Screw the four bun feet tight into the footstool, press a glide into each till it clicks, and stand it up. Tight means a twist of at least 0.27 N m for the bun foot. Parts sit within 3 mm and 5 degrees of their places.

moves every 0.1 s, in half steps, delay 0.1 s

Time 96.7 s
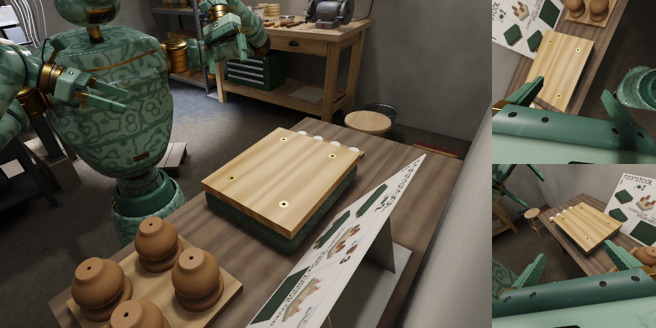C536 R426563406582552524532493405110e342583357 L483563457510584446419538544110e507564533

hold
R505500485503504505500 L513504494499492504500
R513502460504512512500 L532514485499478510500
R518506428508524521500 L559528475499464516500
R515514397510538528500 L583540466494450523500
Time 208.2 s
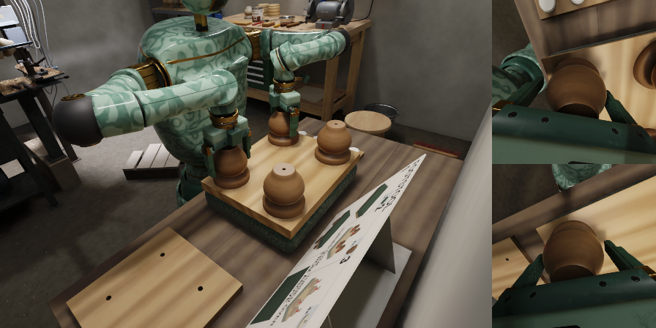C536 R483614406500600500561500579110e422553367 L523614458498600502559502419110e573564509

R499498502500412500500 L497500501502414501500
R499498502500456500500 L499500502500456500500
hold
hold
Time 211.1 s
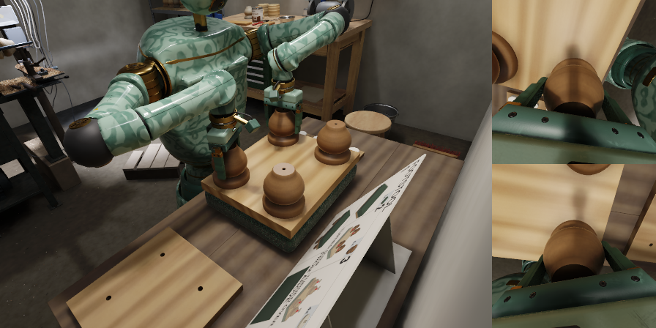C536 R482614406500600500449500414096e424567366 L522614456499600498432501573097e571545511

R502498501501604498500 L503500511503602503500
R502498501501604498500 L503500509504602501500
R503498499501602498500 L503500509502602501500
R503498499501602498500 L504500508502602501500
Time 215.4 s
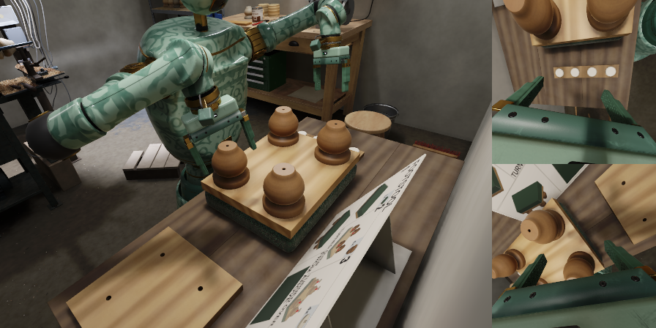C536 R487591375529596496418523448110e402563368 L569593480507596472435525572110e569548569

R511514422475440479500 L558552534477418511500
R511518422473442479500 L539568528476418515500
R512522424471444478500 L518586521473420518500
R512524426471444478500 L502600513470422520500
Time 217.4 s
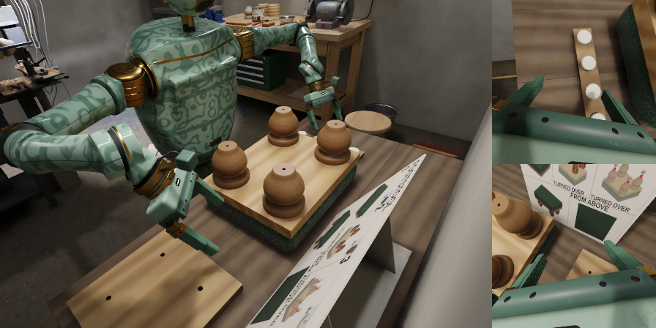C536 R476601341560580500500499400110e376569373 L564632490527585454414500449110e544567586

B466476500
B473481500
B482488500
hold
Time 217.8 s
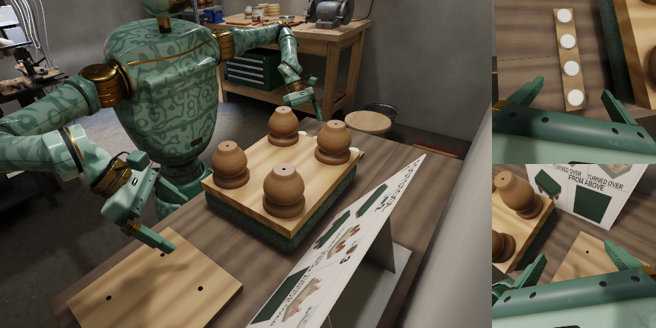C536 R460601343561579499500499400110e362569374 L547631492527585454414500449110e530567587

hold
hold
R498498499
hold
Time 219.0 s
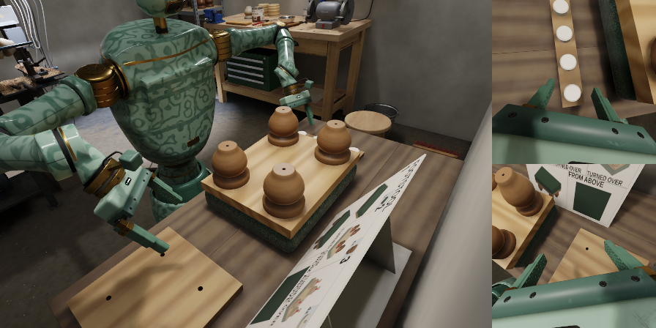C536 R459601343561580500500499400110e362569374 L546637492526585455414500449070e531568586

L497526501
L500514500
L500506500
hold
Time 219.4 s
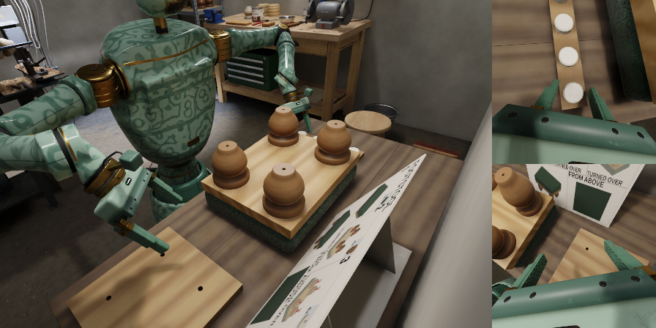C536 R459601343561580500500499400110e362569374 L546642492526585455414500449056e532569585

hold
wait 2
L499498502500500500470
hold
hold
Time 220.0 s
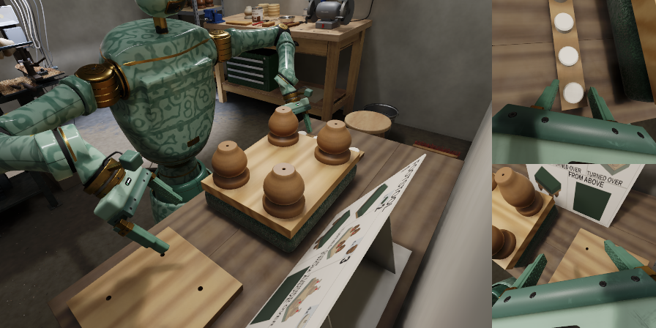C536 R459601343561580500500499400110e362569374 L546642492526585455414500449039e532569585

hold
L500496500
L500490500
L500478500
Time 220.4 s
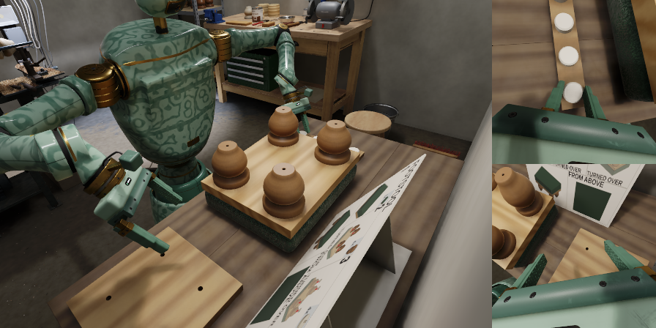C536 R459601343561580500500499400110e362569374 L546641492526585455414500449036e532569585

L500460500
L501434496500502500500
L503408492500504500500
L503392491500504500500
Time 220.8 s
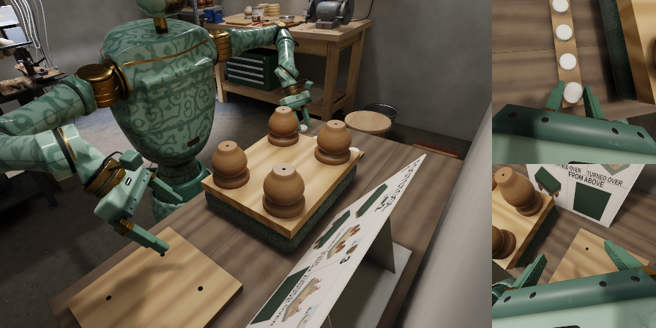C536 R459601343561580500500499400110e362569374 L546630492526585455413500450036e530567588

L504388489500504500500
L501386485500506500500
L496388482500506500500e515466480
L479398468500508500500
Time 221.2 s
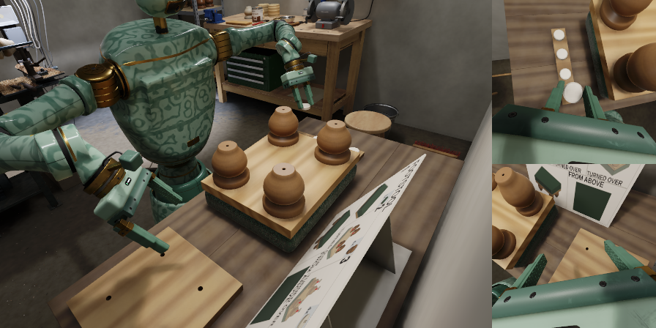C536 R459601343561580500500499400110e362569374 L547606489524585454411500453036e531561586

L460414449500510500500
L442438434500512500500
L426466423500512500500
L425488427499510502500e530460415
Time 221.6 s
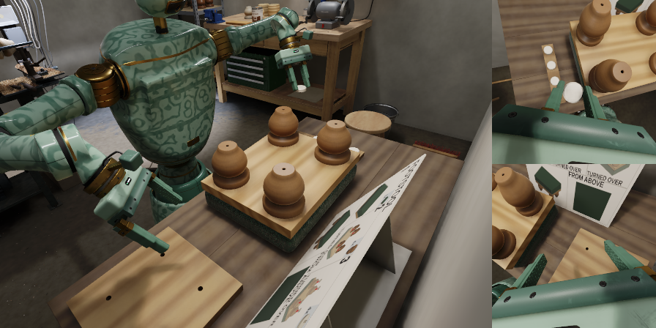C536 R459601343560580499500499400110e362569374 L537589477521585453408501460036e538552571

L433498436499508502500
L447502451498508499500
L462502468498506499500
L478500482
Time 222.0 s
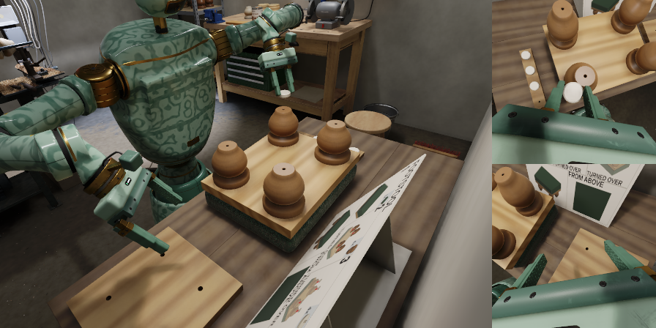C536 R459601343560580499500499400110e362569374 L523589465518586452406501466036e542546557

L490500492
hold
hold
hold
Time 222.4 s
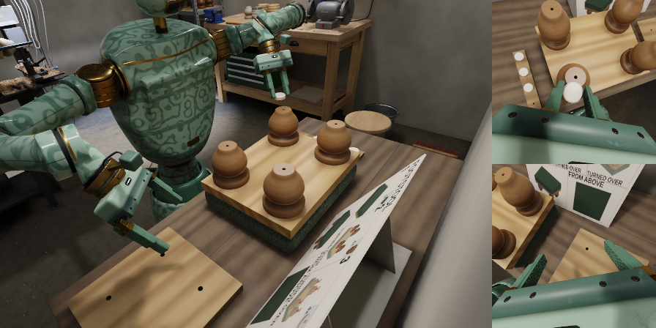C536 R459601343561580500500499400110e362569374 L521589463518585451406500466036e542546555

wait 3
L501500490
L506502477
L509504465
L510506463
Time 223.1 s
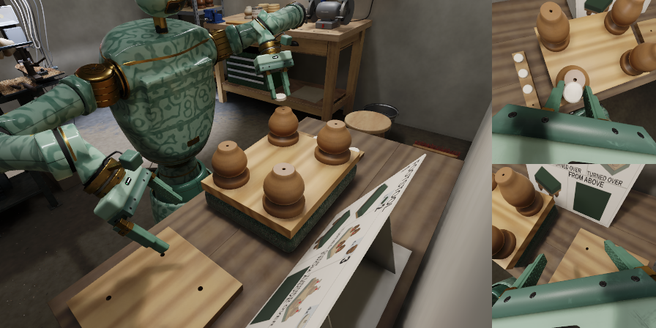C536 R459601343560580499500499400110e362569374 L522590459518585451406500466036e543546551

L506510475
L504514489
L501514498
L500512500
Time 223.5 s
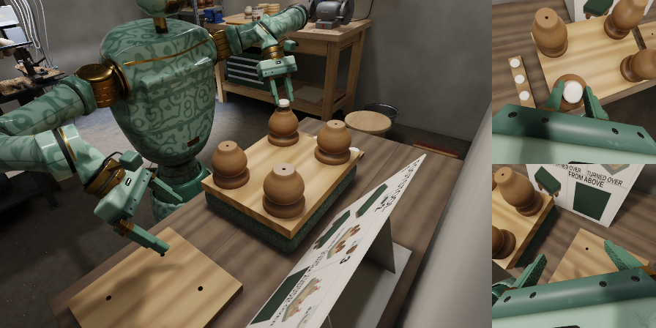C536 R459601343561580500500499400110e362569374 L524592455518585451406500466036e544547547

L500512500
L499512502
L499512502
L499512502
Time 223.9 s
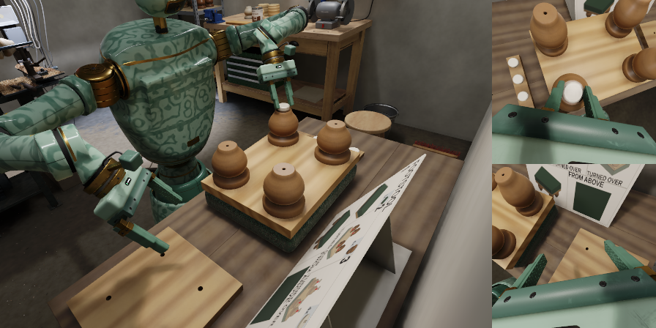C536 R459601343561580500500499400110e362569374 L524595454518585451406500466036e544548547

L499514502
L500514500
L500516500
hold
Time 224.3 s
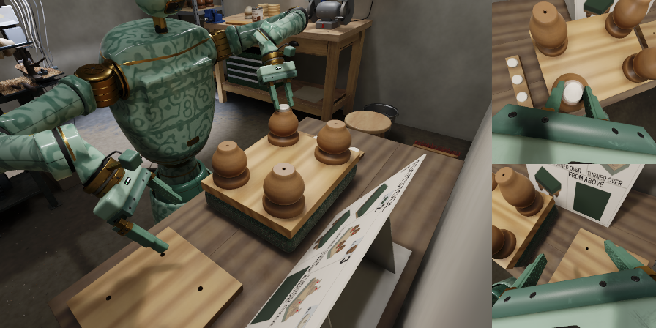C536 R459601343561580499500499400110e362569374 L523595455518585450406500466036e544549548

L500512500
L500506500
L500500500
L500496500
L500494500
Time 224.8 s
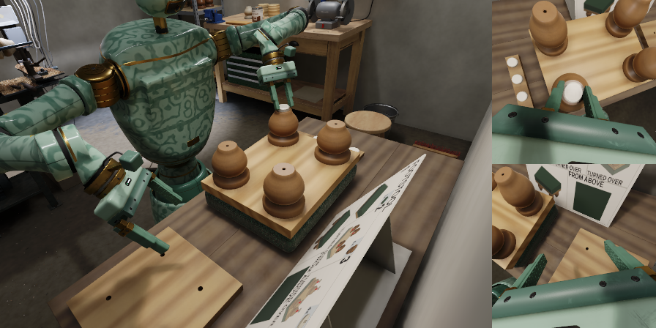C536 R459601343560580500500500400110e362569374 L524596455518585451406500466036e544549547

hold
hold
L499498502500500500500
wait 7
L499498502500500500524
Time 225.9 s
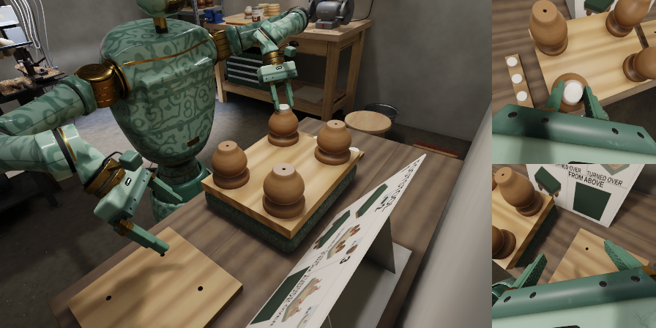C536 R459601343561580500500499400110e362569374 L524596455517586451406500466036e544549547

hold
hold
hold
L498498499
L498486499
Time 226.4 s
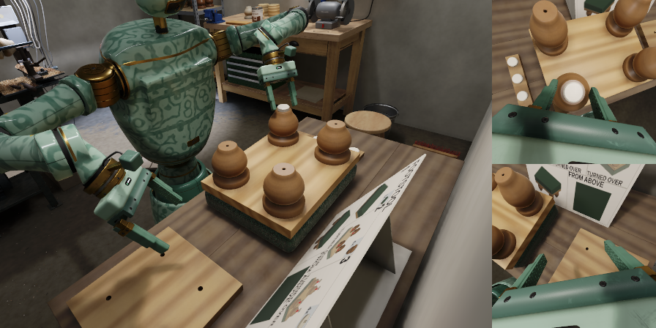C536 R459601343561580500500499400110e362569374 L524595455517586451406500466060e544549547

L503472503
L516460516498498499500
L537460529499496497500
L564478549499492497500
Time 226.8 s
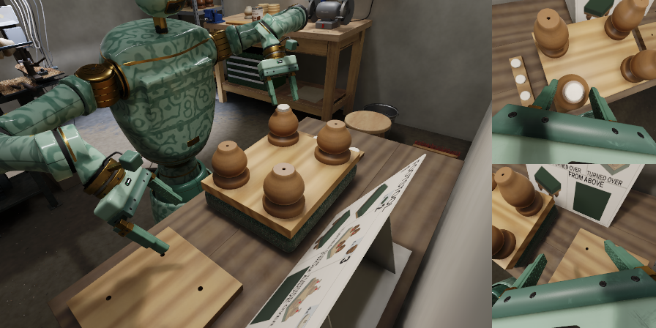C536 R459601343561580500500500400110e362569374 L526589457518585451406500465060e543547552

L584494564496490499500
L592506572496488499500
L591516570496488499500
L584538564497488497500
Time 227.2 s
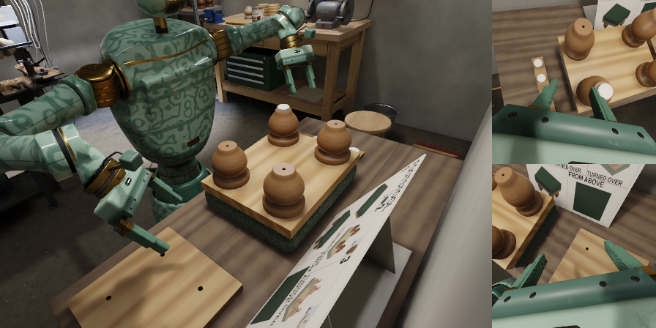C536 R459601343561580500500500400110e362569374 L545588470523584450409500458060e539554571

L570562555499490497500
L550586540499492497500
L529604522499492497500e491526522
L511612510
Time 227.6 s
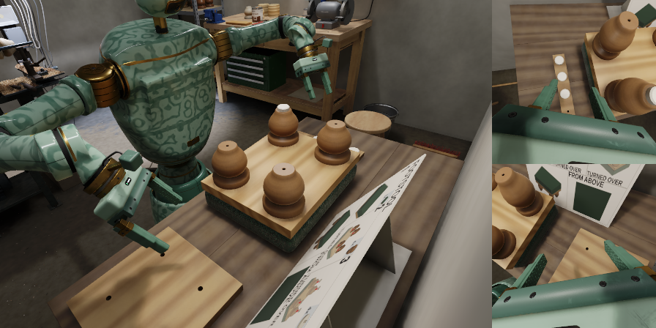C536 R459601343561580500500499400110e362569374 L558604480527582450412500452060e535561580

L501608503500496500500
L497598501
L496582499498498499500
L498558499
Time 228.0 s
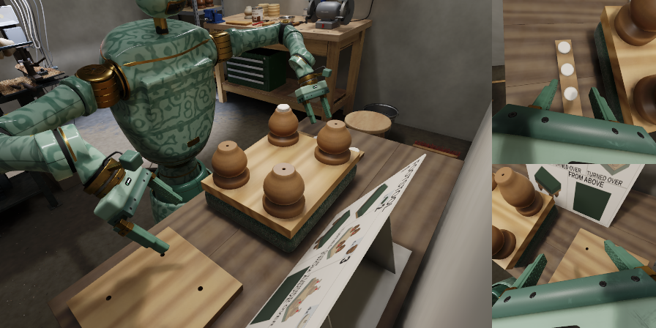C536 R459601343561580499500499400110e362569374 L559627481528582451414500450060e536567578

L498534499
L498516499
L498506499
hold
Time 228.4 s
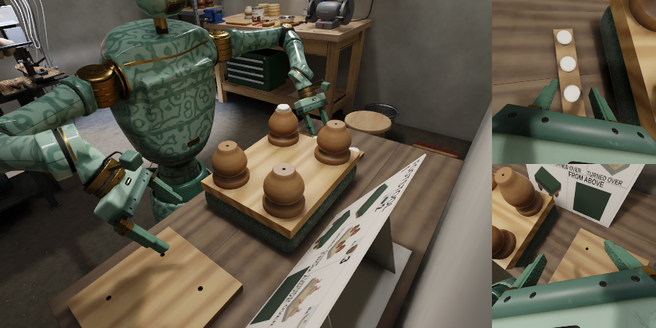C536 R459601343561580500500499400110e362569374 L559634481529582451414500449060e536569577

hold
hold
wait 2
L497514501500500500496
L497528501
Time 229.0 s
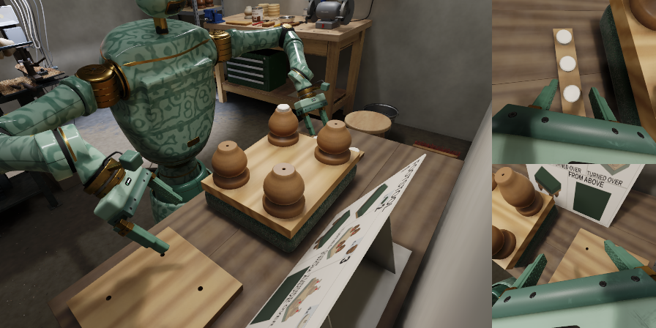C536 R459601343561580500500499400110e362569374 L559635481529582451414500449058e537569577

L497530501
L497526501
L499518502
L500510500
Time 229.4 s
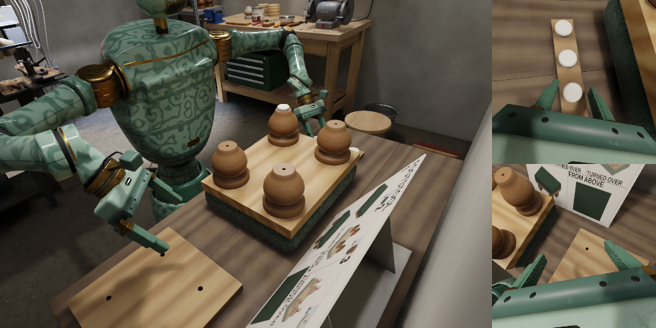C536 R459601343561580500500499400110e362569374 L559641481529582451414500449056e537571576

L500504500
hold
hold
hold
L500498500500500500470
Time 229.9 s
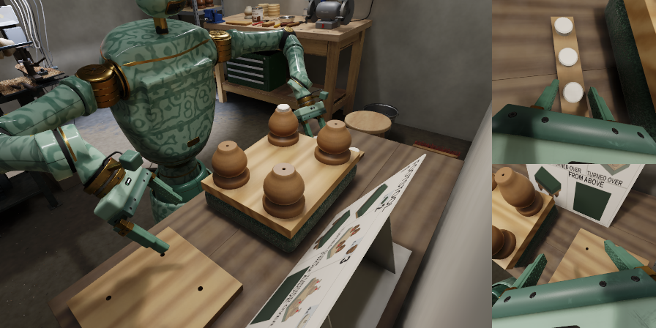C536 R459601343561580500500499400110e362569374 L559642481529582451414500449056e537571576

hold
hold
hold
L497496501
L497490501
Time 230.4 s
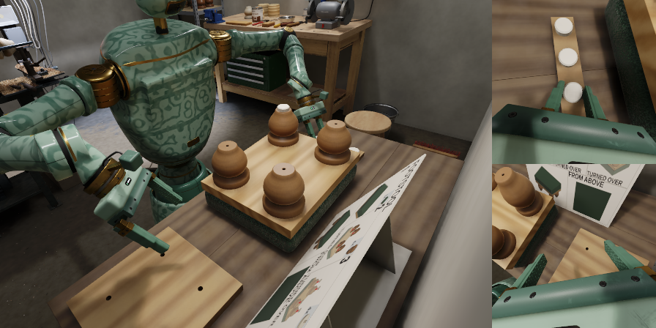C536 R459601343561580500500499400110e362569374 L559642481529582451414500449036e537571576

L500474500
L501452498500502500500
L501426496500508500500e494472511
L503398492500514500500e494462513
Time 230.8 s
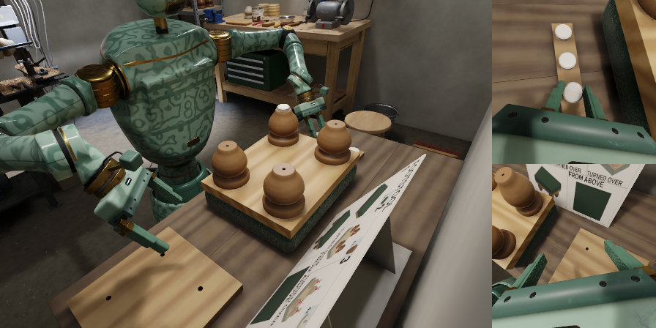C536 R459601343561580500500499400110e362569374 L559634481528582450413500451036e536568578

L501380490500516500500
L502376488500518500500
L497376482500520500500
L485378474500522500500
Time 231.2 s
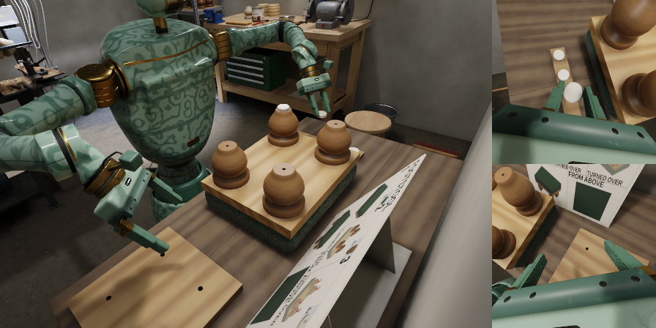C536 R459601343561580500500500400110e362569374 L560608478522582447408500462036e536561579

L465392459502522501500
L440416440502522501500
L421448427500522500500e523460438
L408476421498520499500
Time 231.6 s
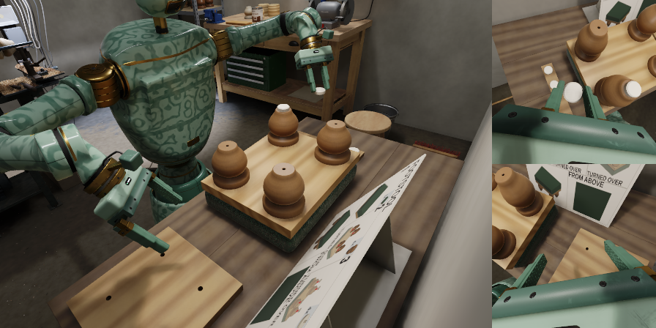C536 R459601343560580499500499400110e362569374 L550587468513582445402501478036e540552568

L402494419497518501500
L400504421499516502500
L400506421500514500500
L400506419498514499500e507478401
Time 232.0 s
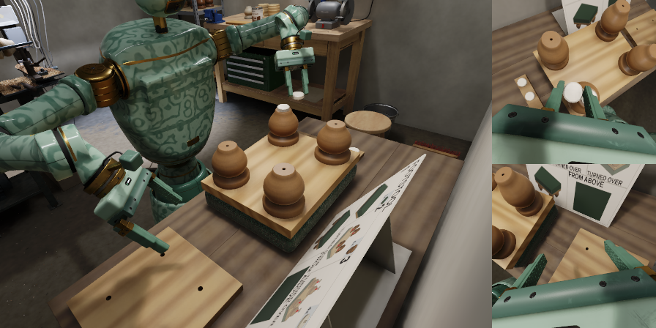C536 R459601343560580499500499400110e362569374 L528586451506583444400500491036e544548548

L400506419497516501500e498478396
L400504421497516501500
L402504421497516501500
L400504421497514501500
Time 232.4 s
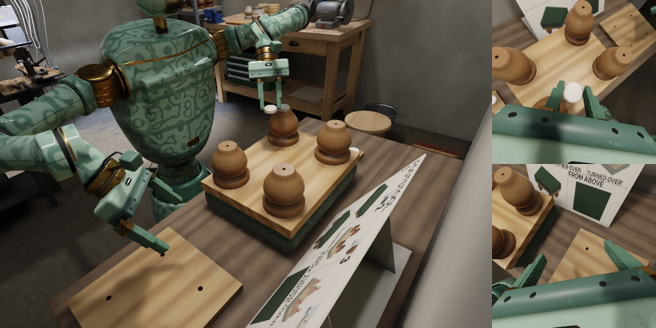C536 R459601343560580499500499400110e362569374 L506588433499582443400500502036e542544525

L407504425498514499500
L418506435500512500500
L439504450499510502500
L460500468497506501500
